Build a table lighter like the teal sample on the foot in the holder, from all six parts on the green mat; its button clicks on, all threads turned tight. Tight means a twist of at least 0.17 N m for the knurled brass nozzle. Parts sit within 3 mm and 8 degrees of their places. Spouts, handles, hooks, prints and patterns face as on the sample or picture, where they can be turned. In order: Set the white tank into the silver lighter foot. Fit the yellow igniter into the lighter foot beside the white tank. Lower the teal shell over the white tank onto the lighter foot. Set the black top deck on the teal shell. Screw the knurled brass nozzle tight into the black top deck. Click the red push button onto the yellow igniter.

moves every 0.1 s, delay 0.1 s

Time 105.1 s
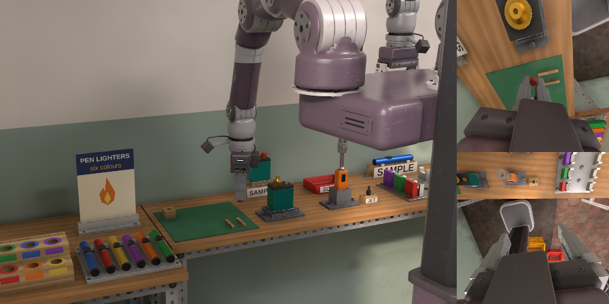C516 R606570621500600499584500554094e615449595 L509632613500600500496500400014e519511586

L534470508499484499500
L537473509500483499500
L539475510500483500500
L538483510500486500500
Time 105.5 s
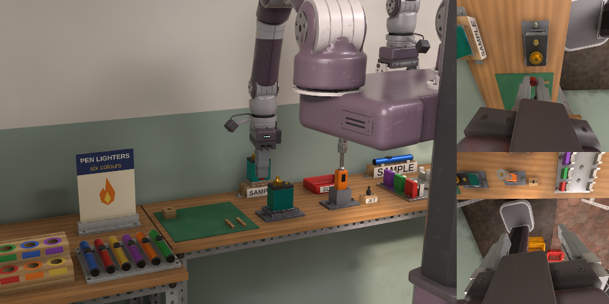C516 R607570621500600499584500554094e615449595 L525617618499600500523500403014e533497587

L535493509500489499500
L523503505500492499500
L510508501500495499500
L503506500
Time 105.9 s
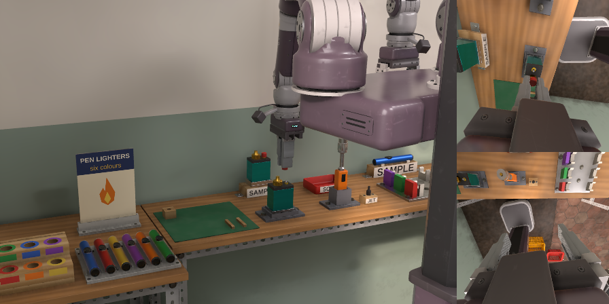C516 R607570621500600499584500554094e615449595 L537615621499600499536500407014e540497587

hold
hold
hold
L500503498
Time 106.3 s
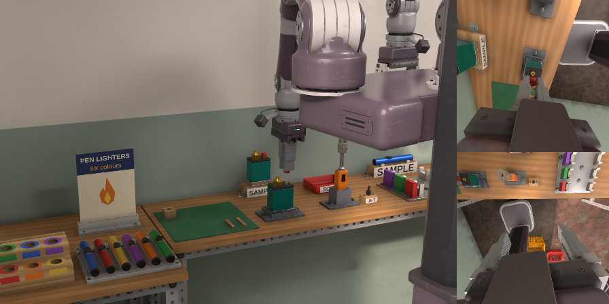C516 R606570621500600499584500554094e615449595 L538617621500600500538500407014e540498588

L500507498
L500509499
L499509499
L499508499
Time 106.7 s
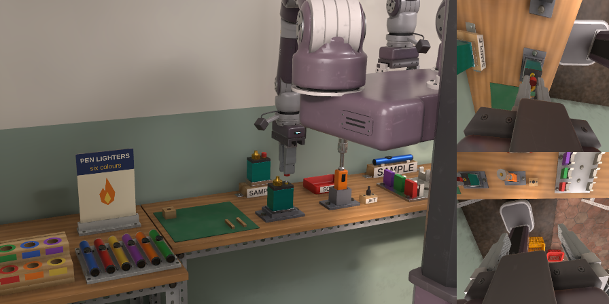C516 R607570621500600499584500554094e615449595 L538620621500600499538499407014e540501588

L500506498
L500505499
L500504499
hold
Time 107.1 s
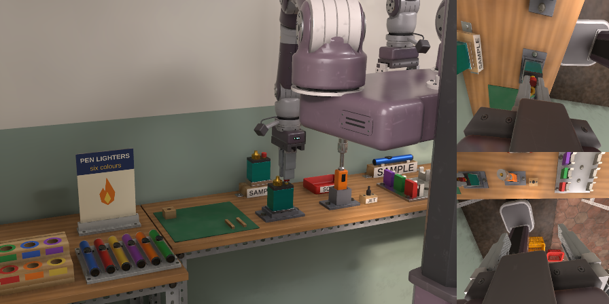C516 R607570621500600499584500554094e615449595 L538623621500600499538499407014e540504589

hold
hold
hold
L500502499
L500504499
